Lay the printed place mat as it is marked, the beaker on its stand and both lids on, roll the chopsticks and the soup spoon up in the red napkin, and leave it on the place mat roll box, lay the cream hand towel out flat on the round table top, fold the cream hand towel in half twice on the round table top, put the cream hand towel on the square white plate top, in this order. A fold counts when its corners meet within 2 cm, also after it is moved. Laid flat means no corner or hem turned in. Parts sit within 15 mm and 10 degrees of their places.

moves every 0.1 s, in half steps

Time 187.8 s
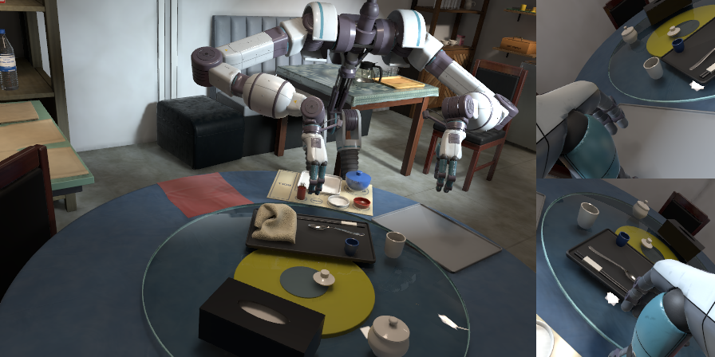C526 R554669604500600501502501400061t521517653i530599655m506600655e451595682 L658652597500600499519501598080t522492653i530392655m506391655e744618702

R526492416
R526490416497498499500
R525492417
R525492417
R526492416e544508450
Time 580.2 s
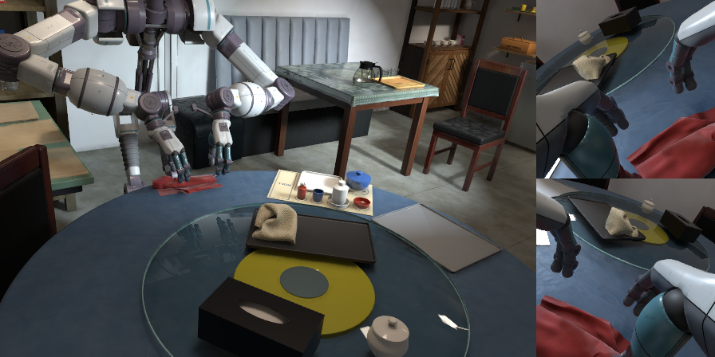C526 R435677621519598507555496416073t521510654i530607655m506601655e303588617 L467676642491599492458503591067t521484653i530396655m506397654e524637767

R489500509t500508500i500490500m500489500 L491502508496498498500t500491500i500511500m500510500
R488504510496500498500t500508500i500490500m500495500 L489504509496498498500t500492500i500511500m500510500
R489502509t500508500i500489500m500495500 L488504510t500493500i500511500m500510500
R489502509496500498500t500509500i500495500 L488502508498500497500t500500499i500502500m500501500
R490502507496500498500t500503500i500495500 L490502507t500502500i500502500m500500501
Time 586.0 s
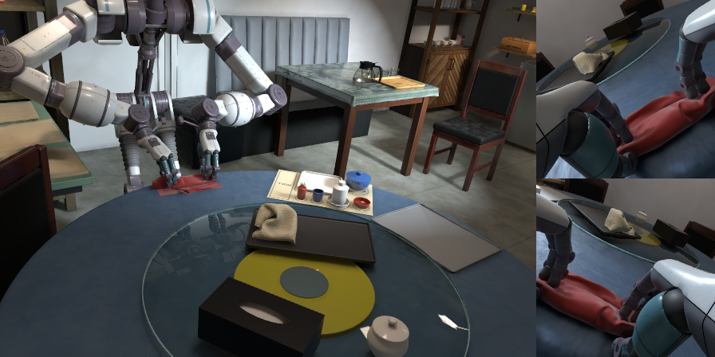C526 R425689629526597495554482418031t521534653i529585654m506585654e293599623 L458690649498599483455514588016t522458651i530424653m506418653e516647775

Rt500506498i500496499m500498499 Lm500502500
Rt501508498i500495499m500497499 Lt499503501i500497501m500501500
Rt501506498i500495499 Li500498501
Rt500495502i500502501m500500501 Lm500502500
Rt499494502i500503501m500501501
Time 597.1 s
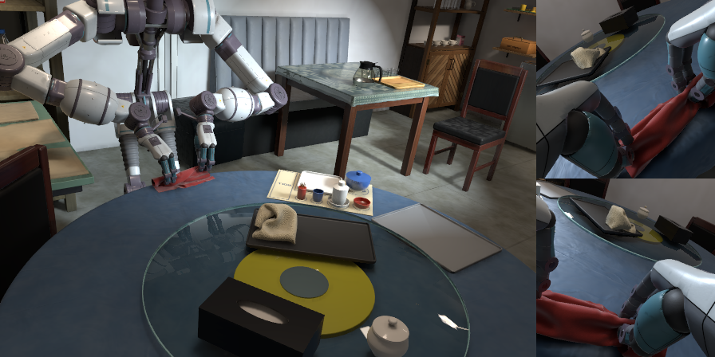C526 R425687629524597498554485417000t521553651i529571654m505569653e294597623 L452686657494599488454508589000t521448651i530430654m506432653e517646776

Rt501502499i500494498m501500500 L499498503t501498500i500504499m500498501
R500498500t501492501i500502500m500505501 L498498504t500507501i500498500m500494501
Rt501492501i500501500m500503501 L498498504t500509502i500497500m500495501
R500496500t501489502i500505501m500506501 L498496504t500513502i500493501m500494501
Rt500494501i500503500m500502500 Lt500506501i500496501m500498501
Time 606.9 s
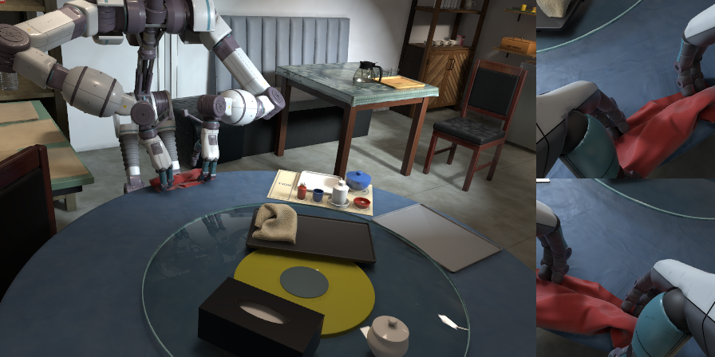C526 R420686627493591541550539423058t521518653i530598655m506597654e304580615 L450687651465591523450461578059t521483653i530402654m506404654e513647757

R508502490 L510504486m500496501
R508502487m500504501 L512504485m500494501
R509502485 L511504483m500493502
R509502485m500505501 L511504483m500492502
R510502486 L512502482m500491502
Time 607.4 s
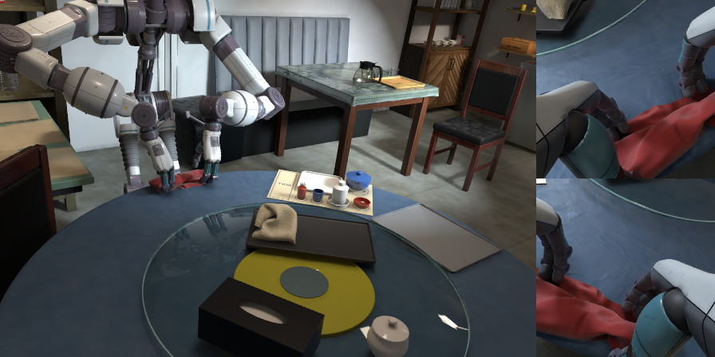C526 R421686625493591541550539423058t521518653i530598655m506596654e306580615 L452687648465591523450461577059t521483653i530402654m506405654e513646755

R510502486m500506501 L512504482m500491502
R511502483 L512504482m500490502
R511502483m500507501 L511504483
R510504486 L511506483m500490502
R510504486 L511506483m499490502
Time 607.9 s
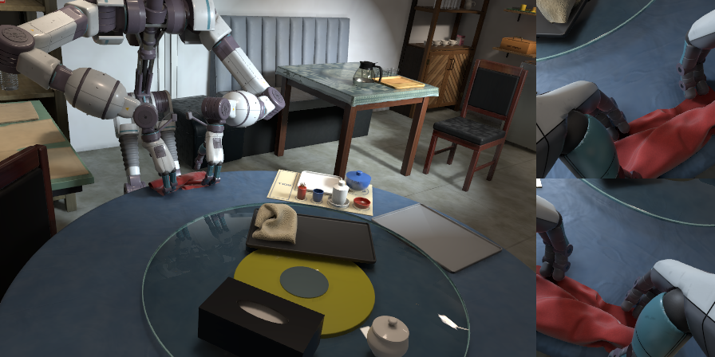C526 R423686622493591541550539423059t521518653i530598655m506597654e308581614 L455687644465591523450461577059t521483653i530402654m506404654e513645753

R510504486m500507501e509496496 L511506483
R509504485e509494496 L512506482m499489502
R508504487 L512506485
R506504491 L508506490
R504504495 L503506493m500489502
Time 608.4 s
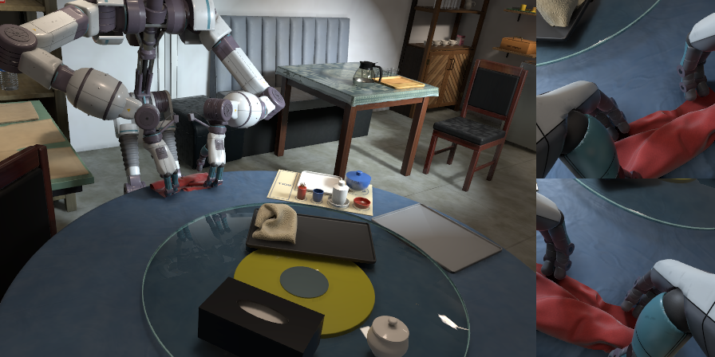C526 R426686619493591541550539423059t521518653i530598655m506597654e310580613 L457687641465591523450461577060t521483653i530402654m505403654e513645751

Rm500508502 L502506496
Lm500488502
hold
R501504497
Lm500489502
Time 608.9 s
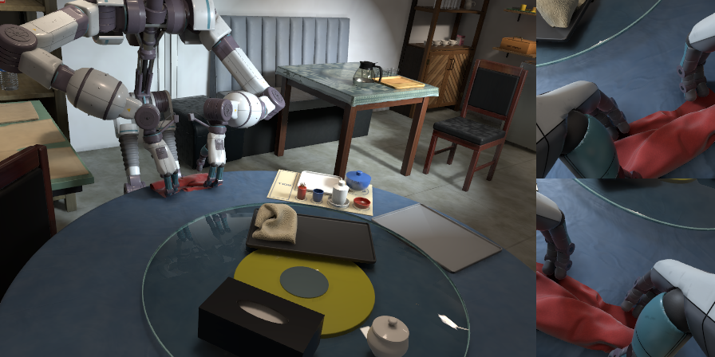C526 R426686619493591541550539423059t521518653i530598655m506598654e310580613 L457687640466591523450461577060t521483653i530402654m506402654e513645751

hold
hold
Rm499508502
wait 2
R503506493m499508501 L504508495m500489502
R505506490 L506508491
R509506485 L512508485
R511504481m500508501 L516508480
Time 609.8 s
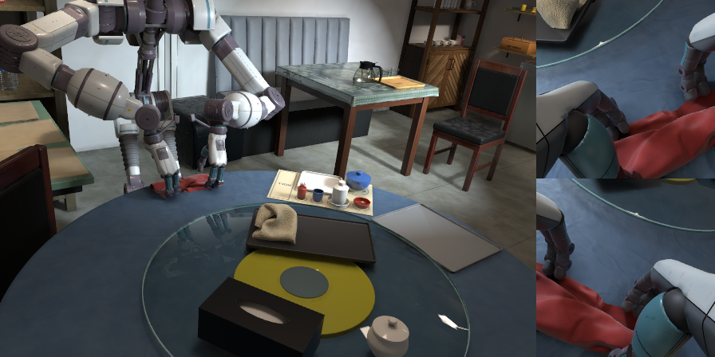C526 R427686617493591541550539423059t521518653i530598655m505598654e311580613 L458687638466591523450461577060t521483653i530402654m506402654e513645750

R514504477 L517508479e503492491
R516506473 L518508476e505492490
R516506473 L520508475
R516506473 L520508475
R516504473 L518508476
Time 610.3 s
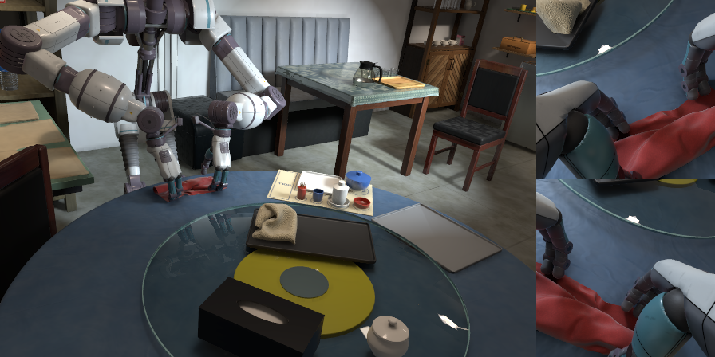C526 R430686611493591541550539423060t521518653i530598655m506599654e314580612 L462687633465591523450461577060t521483653i530402654m506402654e513643746

R516506473 L518508476
R515506476e517498496 L518508476
R514506474e517496496 L520508475
R516506473m500507502 L520508475
R516506473m500506502 L520508475
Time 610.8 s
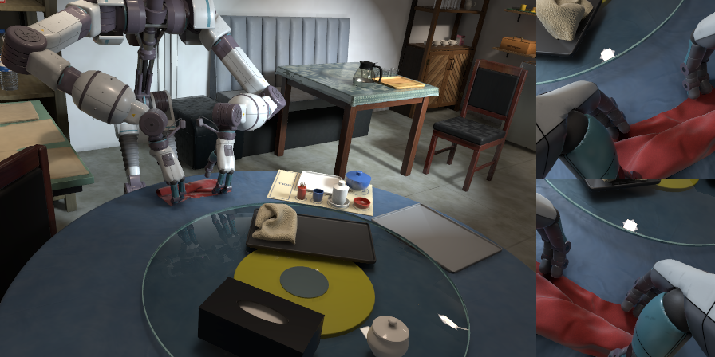C526 R434686605493591541550539423060t521518653i530598655m506599654e318580612 L467687628465591523450461577060t521483653i530402654m506402654e513642743

R515506476 L518508476m499489502
R514506474 L518508476
R514506474 L518508476
R516506473 L518508476
R515506476 L518508476
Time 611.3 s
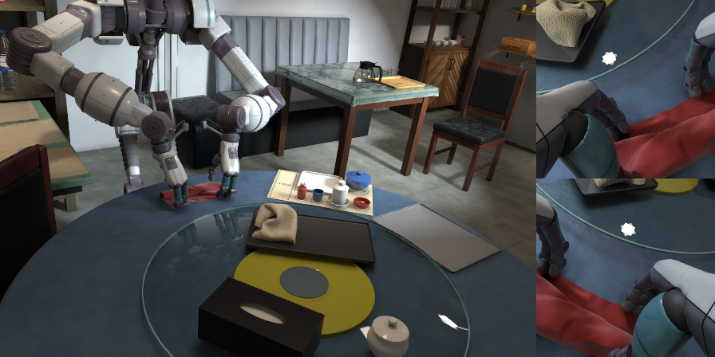C526 R437686599493591541550539423059t521518653i530598655m506598655e322581611 L471687622465591523450461577061t521483653i530402654m506401655e512640739

R515506479 L516510477
R510506482e513498498 L513510484
R507506486 L510510489
hold
Rm500506501
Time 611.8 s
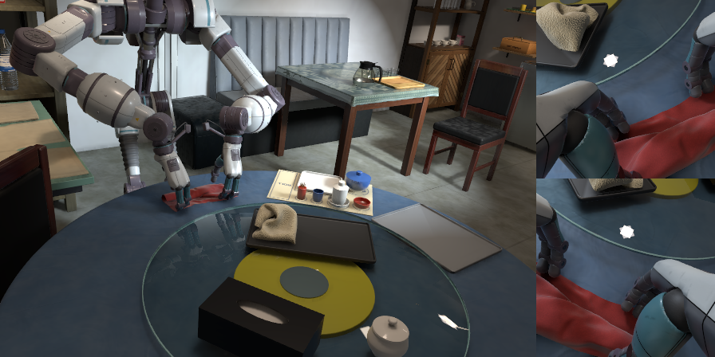C526 R439686596493591541550539423060t521518653i530598655m506599655e325580611 L473687619465591523450461577060t521483653i530402654m506402655e512640737

hold
hold
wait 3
R501504497 L502506499
R501500497 L502502499
R502492499 L503494498m500489501
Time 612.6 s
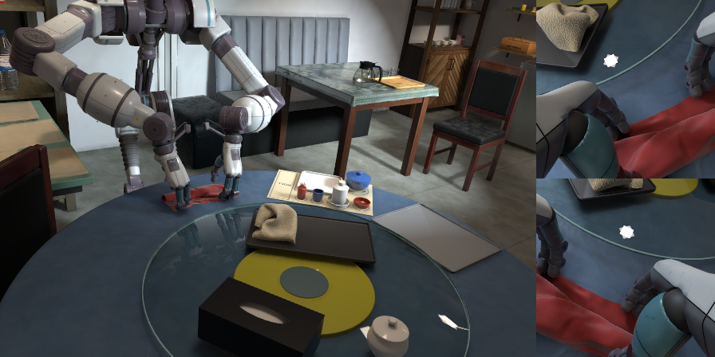C526 R439686596493591541550539423060t521518653i530598655m506600655e325580611 L473686619465591523450461577061t521483653i530402654m506400655e512640737

R502484499m500505500 L502486499
R502480499m500501500 L501482497
R500478500t500502500i500498500m500497499 L499478498t500498500i500501500m500499499
R500482500t500505500i500494500m500494499 L501482497t500495500i500505500m500504499
R502488496m500494499 L502486496m500505499
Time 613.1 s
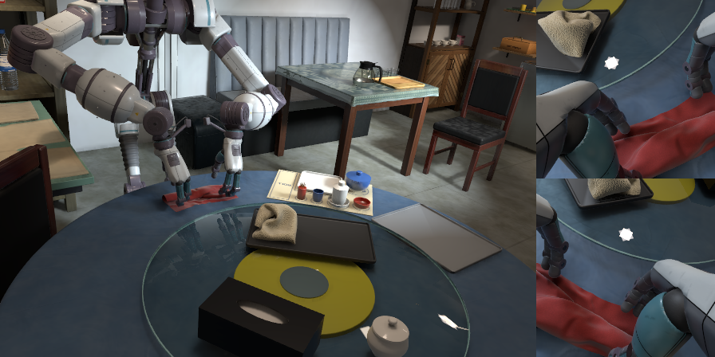C526 R439681596494591541550539423055t521521654i530594655m506600655e323578611 L473682619465591523450461577060t521480653i530405654m506393655e513638736

R506494494t500504500i500494500m500495500 L503494493t500496500i500504500m500505499
R506498494t500504500i500493500m500495500 L503498493i500504501m500505500
R506498494i500494500m500495500 L503500493t500497500i500504500m500505500
R506498494t500504500i500493500m500495500 L503498493i500505500m500505500e504492495
R506498494t500504500i500493500m500495500 L502496492t500497500i500505500m500505500
